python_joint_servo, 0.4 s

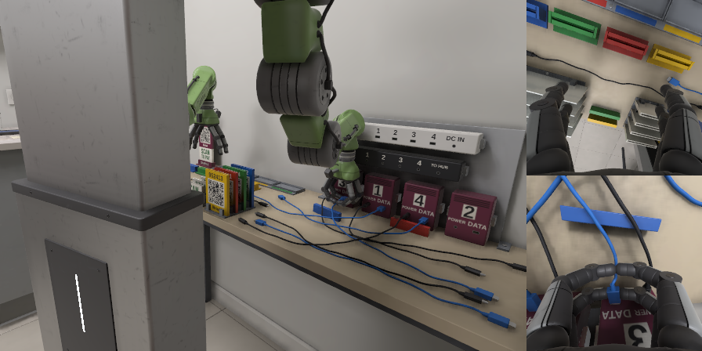R joints -1 9 27 62 143 115 70, 562 -180 21, 9 2 -100, 28 96 5, 0, tips 18 -4 130, 18 9 130, -18 12 128, -18 -14 129. L joints 17 41 -17 96 75 -165 149, 557 342 144, 2 1 -100, 1 -100 -1, 126, tips 18 74 147, 18 -74 147, -18 -74 147, -18 74 147. Torso joints 736. Base. Camera -403 -409 367, 85 45 -26, 47 -88 2
right.servo_j([-0.024, 0.160, 0.468, 1.090, 2.501, 2.000, 1.223])
right.gripper.move(0.000)
right.move_thumb(0.018, -0.004, 0.130)
right.move_index(0.018, 0.009, 0.130)
right.move_middle(-0.018, 0.012, 0.128)
right.move_ring(-0.018, -0.014, 0.129)
left.servo_j([0.290, 0.715, -0.305, 1.678, 1.303, -2.872, 2.598])
left.gripper.move(0.126)
left.move_thumb(0.018, 0.074, 0.147)
left.move_index(0.018, -0.074, 0.147)
left.move_middle(-0.018, -0.074, 0.147)
left.move_ring(-0.018, 0.074, 0.147)
torso.move(0.736)
base.move(0.000, 0.000, 0.000)

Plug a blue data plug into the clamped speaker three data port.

right.servo_j([-0.018, 0.204, 0.457, 1.056, 2.505, 1.989, 1.218])
right.move_thumb(0.019, 0.015, 0.113)
right.move_index(0.018, -0.021, 0.104)
right.move_middle(-0.018, -0.015, 0.108)
right.move_ring(-0.018, 0.016, 0.107)
left.servo_j([0.290, 0.715, -0.304, 1.676, 1.298, -2.868, 2.594])
